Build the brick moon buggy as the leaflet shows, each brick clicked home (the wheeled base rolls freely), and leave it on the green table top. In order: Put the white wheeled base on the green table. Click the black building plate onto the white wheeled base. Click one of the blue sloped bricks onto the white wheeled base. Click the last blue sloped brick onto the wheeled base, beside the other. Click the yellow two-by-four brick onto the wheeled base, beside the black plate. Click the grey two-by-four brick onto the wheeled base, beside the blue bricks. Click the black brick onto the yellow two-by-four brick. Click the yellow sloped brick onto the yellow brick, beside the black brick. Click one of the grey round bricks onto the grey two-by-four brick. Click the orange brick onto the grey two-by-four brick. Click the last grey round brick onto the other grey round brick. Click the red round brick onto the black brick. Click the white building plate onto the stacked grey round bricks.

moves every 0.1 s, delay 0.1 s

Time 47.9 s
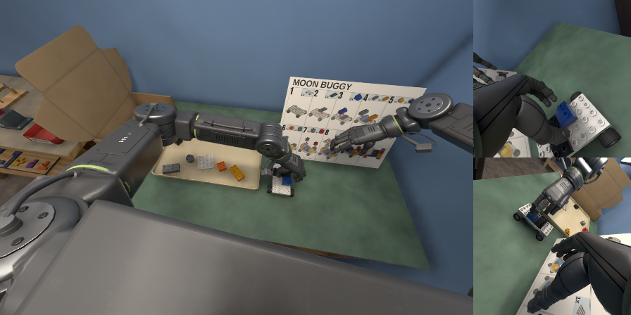C558 R591609326500600500401500512080t513493604i518585606m503585606r489586602l477583588e622547255 L540623312499600500402499520044t513489604i519433605m505433605r491466554l482468549e443573325

L457495553502503507500
L457497557502503508500
L459499560502504509500
L462500562502504509500e493485503
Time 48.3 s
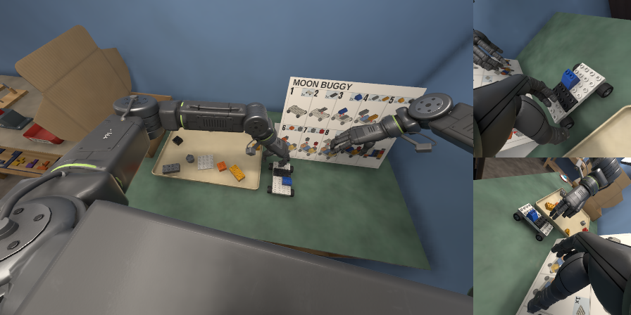C558 R592609326500600500401500512080t513493604i518585606m503585606r489586602l477583588e622547255 L527622329491600502403491523043t513489604i519433605m505433605r491467555l482467550e435568326

L466502564502504509500
L470503566503504510500
L476506568504504510500
L483508568504504511500
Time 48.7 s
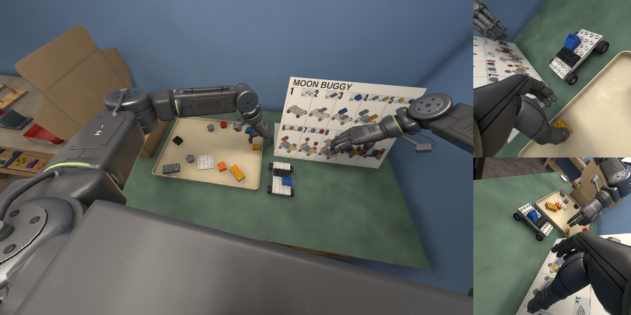C558 R592609326500600500401500512080t513493604i518585606m503585606r489586602l477583588e622547255 L517623350481598505406481527043t513489604i519433605m505433605r492467555l482467550e437565327

L491510561504504510500
L498511551504504509500
L503512535503503507500
L504511521
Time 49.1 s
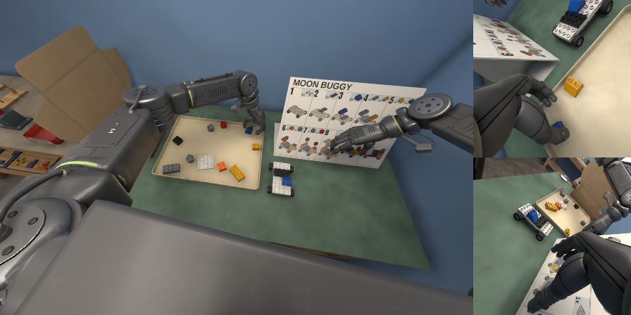C558 R591610326500600500401500512080t513493604i518585606m503585606r489586602l477583588e622547255 L514626369472595509409470530043t513489604i519433605m505433605r491467555l482467550e452565327

L503508510
hold
hold
L499500499
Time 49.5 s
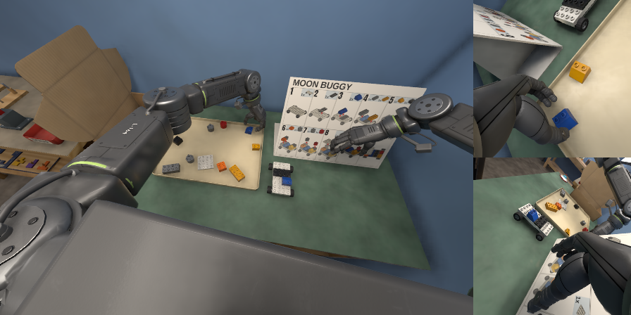C558 R591609326500600500401500512080t513493604i518585606m503585606r489586602l477583588e622547255 L515628373469595510411467531043t513489604i519433605m505433605r492467555l482467550e457565327

hold
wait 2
L499500498t500497500i500503500m500503500
L499502498t500495500i500505500m500505500
L499505498
